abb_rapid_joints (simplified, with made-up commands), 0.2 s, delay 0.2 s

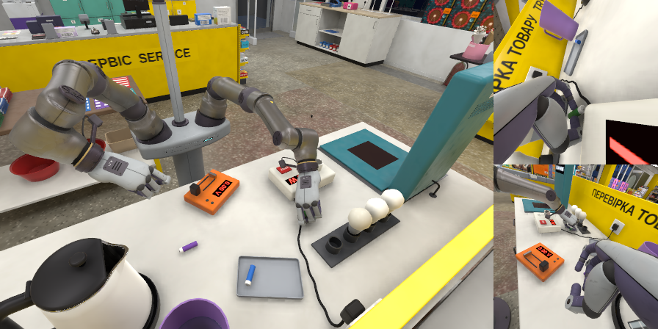R joints 7 42 44 20 82 -46, 587 -284 152, -23 25 -94, 74 68 0, 7, tips 17 31 113, 25 71 115, 5 36 98, -11 31 88. L joints -11 74 27 -4 34 -57, 825 109 5, 44 19 -88, -58 80 -12, 0, tips 18 -36 112, 24 -63 114, 6 -33 89, -11 -29 78. Camera 1084 -318 600, -63 43 -64, 54 84 2
T_ROB_R: MoveAbsJ [7.1,41.6,43.5,20.3,82.1,-46.1], v10, fine, tool0;
T_ROB_R: g_MoveTo 6.6;
T_ROB_R: Set_thumb [17.1,30.7,112.5];
T_ROB_R: Set_index [24.9,71.3,114.6];
T_ROB_R: Set_middle [5.5,36.3,98.2];
T_ROB_R: Set_ring [-10.9,30.6,87.9];
T_ROB_L: MoveAbsJ [-10.9,74.2,26.9,-3.9,34.0,-57.2], v10, fine, tool0;
T_ROB_L: g_MoveTo 0.0;
T_ROB_L: Set_thumb [17.8,-35.8,112.4];
T_ROB_L: Set_index [24.1,-62.8,114.3];
T_ROB_L: Set_middle [5.5,-33.2,88.6];
T_ROB_L: Set_ring [-10.9,-29.0,78.5];

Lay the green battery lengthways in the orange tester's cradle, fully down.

T_ROB_R: g_MoveTo 6.5;
T_ROB_R: Set_thumb [17.2,30.8,112.4];
T_ROB_R: Set_index [25.4,71.3,114.6];
T_ROB_R: Set_middle [5.5,36.3,98.4];
T_ROB_R: Set_ring [-10.9,30.6,88.1];
T_ROB_L: MoveAbsJ [-12.9,62.5,41.7,-2.9,32.0,-58.4], v300, fine, tool0;
T_ROB_L: Set_thumb [17.9,-36.8,112.4];
T_ROB_L: Set_index [24.2,-61.3,113.5];
T_ROB_L: Set_middle [5.5,-32.7,88.8];
T_ROB_L: Set_ring [-10.9,-29.0,78.3];
